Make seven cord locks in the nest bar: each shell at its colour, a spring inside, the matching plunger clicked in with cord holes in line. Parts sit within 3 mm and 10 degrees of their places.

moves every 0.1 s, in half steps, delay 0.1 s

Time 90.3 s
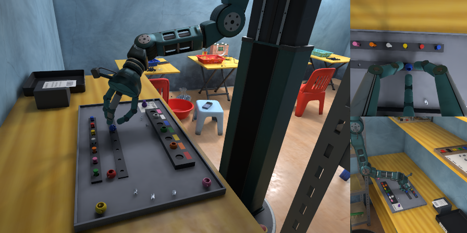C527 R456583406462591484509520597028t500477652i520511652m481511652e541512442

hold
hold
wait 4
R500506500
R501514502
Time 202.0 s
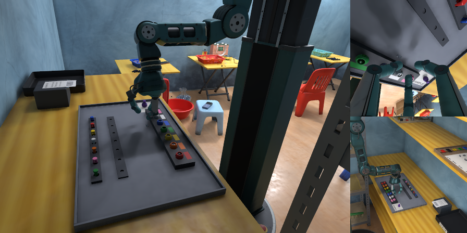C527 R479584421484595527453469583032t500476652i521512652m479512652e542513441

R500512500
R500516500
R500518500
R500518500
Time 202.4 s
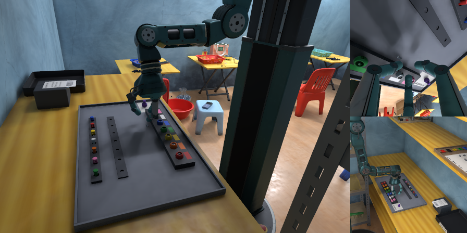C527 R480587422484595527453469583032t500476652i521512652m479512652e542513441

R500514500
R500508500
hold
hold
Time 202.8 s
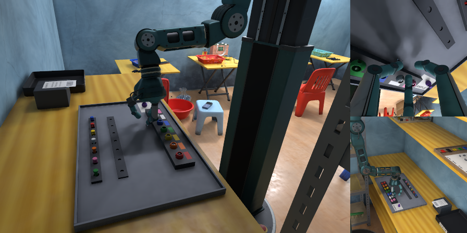C527 R479589421484595526453469583030t500477652i521512652m479512652e541513440

R497502499
R493502498t500497501
R492500496
R492500496
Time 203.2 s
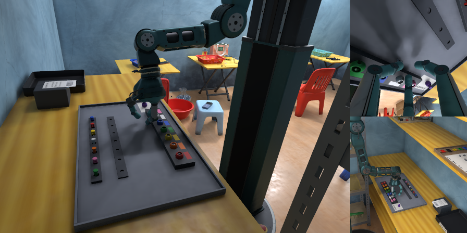C527 R479589421484595526453469583031t500477652i521512652m479512652e540512440

R490500495t500496502
R490500495
R492502494
R492502494
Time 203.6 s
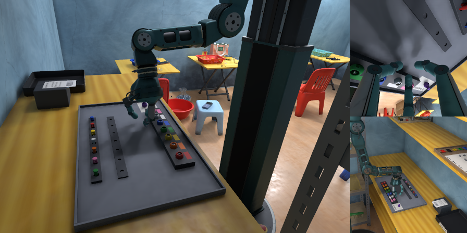C527 R477588420484595526453469583031t500476652i521512652m479512652e538512439

R492504496
R492504496t500496501
R492504496
R492504496t500497501
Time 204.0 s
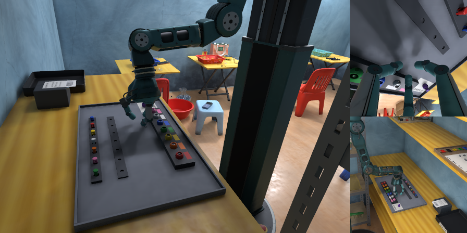C527 R475589419484595526453469583033t500474653i521512652m479512652e536512438

R492502494t500501499
R492502496t500503499
R495498497
R498494501
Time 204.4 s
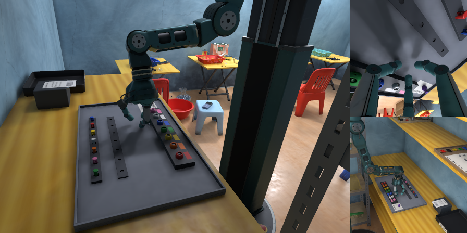C527 R473589418484595527453469582032t500475653i521512652m479512652e534511438

R500486500
R500480500
R500484500
R500494500
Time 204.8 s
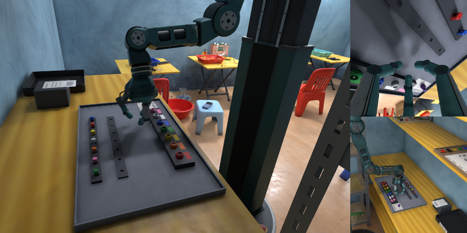C527 R473586418484595526453469583032t500476652i521512652m479512652e535511438

hold
hold
R500498500499500498500t500503500i498499500m502499500
R502494499497500497500t500505500i496498500m504498500
R506490498490500495500
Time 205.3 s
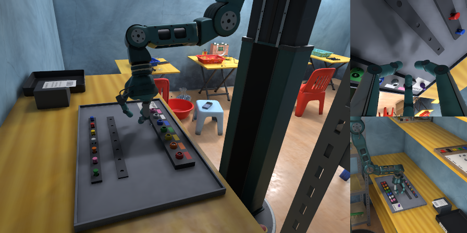C527 R473586418485595526452470583030t500477652i520512652m480512652e535511438

R509490497484500491500t500502499i498499499m502499499
R513492496478500486500t500507497i492495496m508495496
R515496493474500486500t500502499i498499499m502499499
R513500494477500487500t500507497i491495496m509495496
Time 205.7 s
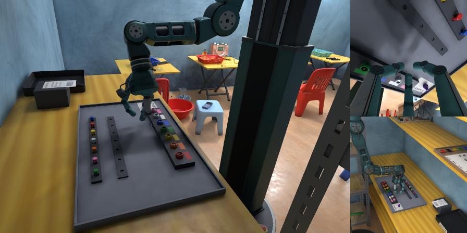C527 R476584417492599513451485586017t500483651i515509650m486508650e534511440

R509500497479500488500t500510495i487493493m513493493
R506500498487500492500t500512494i485491491m515491491
R504500499494500496500t500493504i507504505m492504505
Ri510506506
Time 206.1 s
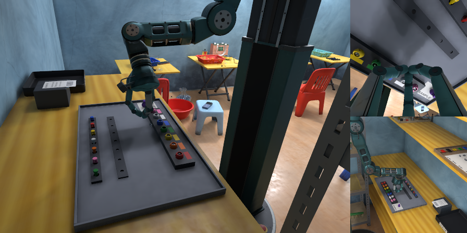C527 R478584416500600500450500587000t500491647i506504646m494504646e533511441

R502500499
Rm495503502
hold
hold
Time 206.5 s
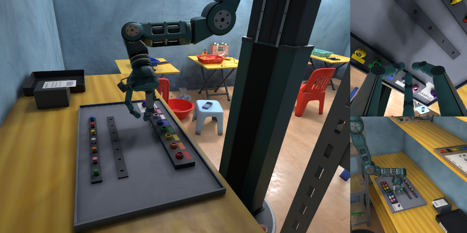C527 R478584416500600500450500587021t500481653i516509652m483510653e533511441

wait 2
R504490505
R506480513
R512468523
R517462530
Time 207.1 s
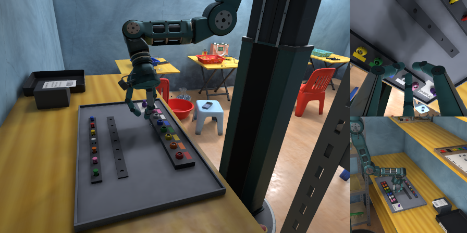C527 R479581417500600500450500587022t500481653i516509652m483510653e535512442

R515474525
R510490516
R504500507
hold
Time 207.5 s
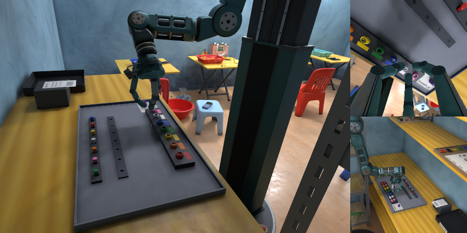C527 R482576422500600500450500587022t500481653i516509652m483510653e538512443

hold
hold
hold
hold
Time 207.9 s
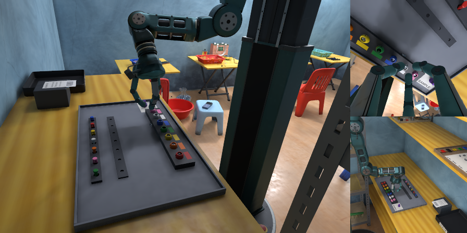C527 R482577422500600500450500587022t500481653i516509652m483510653e538512443

hold
R500500500500502500500t500495500i505503500m496503500
R502500499503506501500t500489500i510506500m491505500
R503500497509518501500t500484500i514508500m486508500
R504500494518530502500
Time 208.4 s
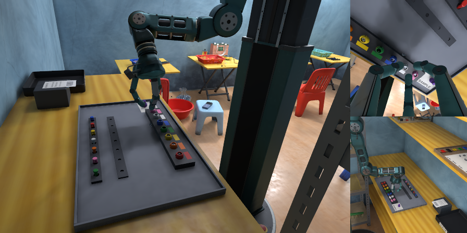C527 R482577422500600502453498588034t500474653i522513652m478513653e540512443

R506500494523540501500
R508500493527548499500i503502500
R508502491528552497500
R508506491528552495500
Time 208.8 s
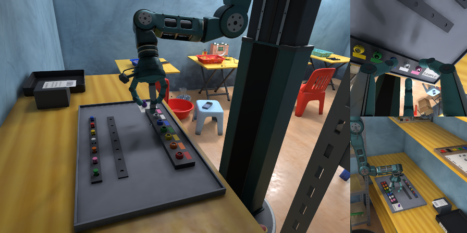C527 R484577421503598520483481597055t500464653i531518652m469518653e543513441

R504516494523546494500
R503526495519536494500
R503524497511522496500
R502514499504512499500
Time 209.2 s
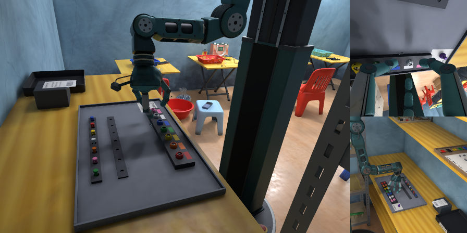C527 R485580420516593533511465593055t500464653i531518652m469518653e539512439

R502506499
hold
hold
hold
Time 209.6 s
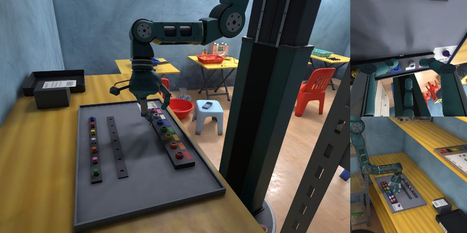C527 R485582420517593533514465592055t500464653i531518652m469518653e539512439

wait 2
R501500502502500499500
hold
R500500500
hold
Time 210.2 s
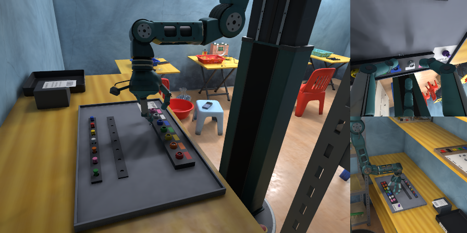C527 R485582420517593534514464592055t500464653i531518652m469518653e539512439

hold
R500504500
R500508500
R500514500
R500520500
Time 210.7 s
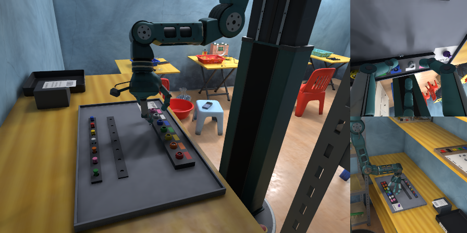C527 R485583420517593534514464592055t500464653i531518652m469518653e539512439

R500524500
R500522500
R500516500
R499510498
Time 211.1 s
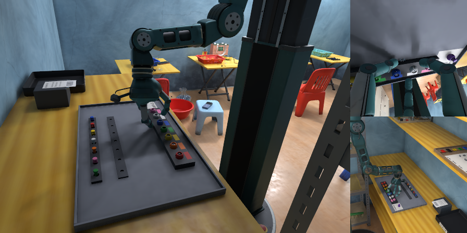C527 R485588420518593534514464592055t500464653i531518652m469518653e538512439

R499504498
hold
hold
R499500503
R498500507
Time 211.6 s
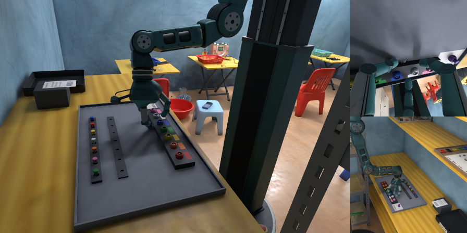C527 R485589420517593534514464592055t500464653i531518652m469518653e538512439

R498500511
R496500512
R496500512
R495500510
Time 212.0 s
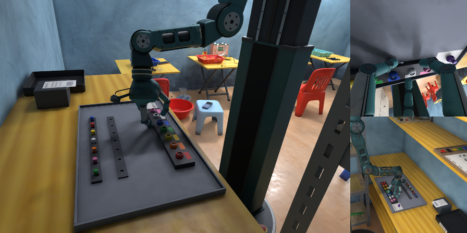C527 R484589423517593533514464592055t500464653i531518652m469518653e538512439

R497500509
R496500512
R496500512
R497500509
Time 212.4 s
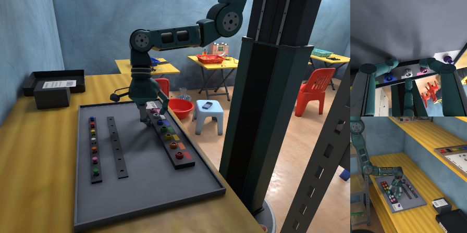C527 R483589425517593533514464592055t500464653i531518652m469518653e537512440

R497500509
R496500512
R496500512t500499500
R496500512
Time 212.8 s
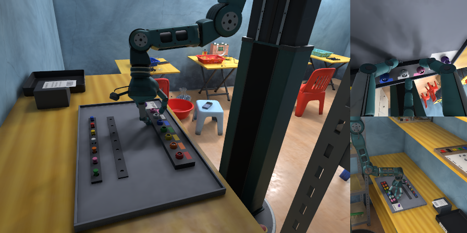C527 R483589427517593533514464592055t500464653i531518652m469518653e537512440

R495500510
R495500510
R498500511
R498500511
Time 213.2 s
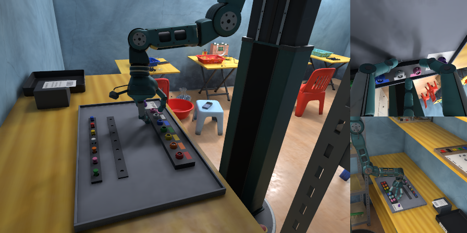C527 R482589430517593533514464592056t500463653i531518652m469518653e536512440

R498500511
R496500512t500500499
R495500510
R495500510
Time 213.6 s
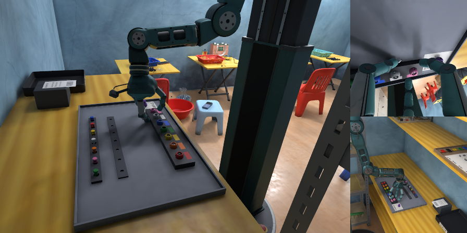C527 R481589432517593533514464592056t500463652i531518652m469518653e536512441

R496500512t500500501
R498500511t500500501
R497500509
R497500509
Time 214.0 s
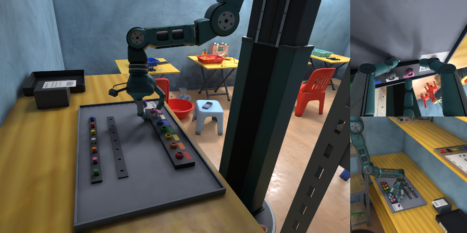C527 R480588434517593533514464592056t500463653i531518652m469518653e535512441

R496502512t500501500
R496502512
R496500512500500500500
R498500511
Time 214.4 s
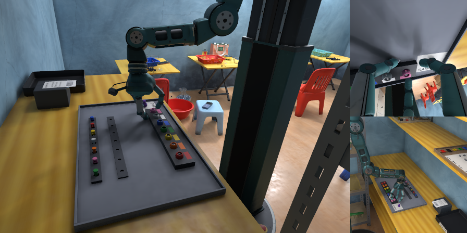C527 R479589437517593533514464592055t500464653i531518652m469518653e535512442

R496500512
R496500512
R495500510
R495500510
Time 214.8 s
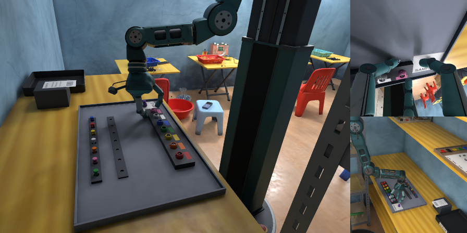C527 R478589439517593533514464592055t500464653i531518652m469518653e534511442

R495500510
R496500512
R498500511
R498500511
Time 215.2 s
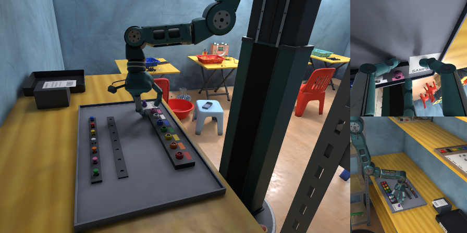C527 R477589442517593533514464592055t500464653i531518652m469518653e533511443

R497500509
R495500510
R496500512
R498500511
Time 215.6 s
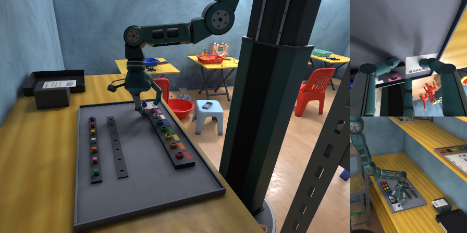C527 R476589444517593533514464592055t500464653i531518652m469518653e532511443

R497500509
R495500510
R496500512
R496500512
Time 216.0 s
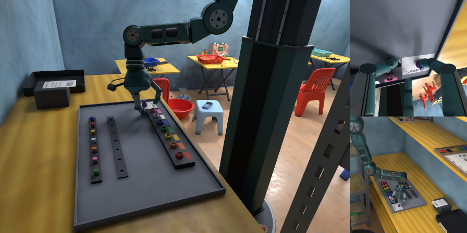C527 R476589446517593533514464592055t500464653i531518652m469518653e532511444

R495500510
R495500510
R498500511
R498500511
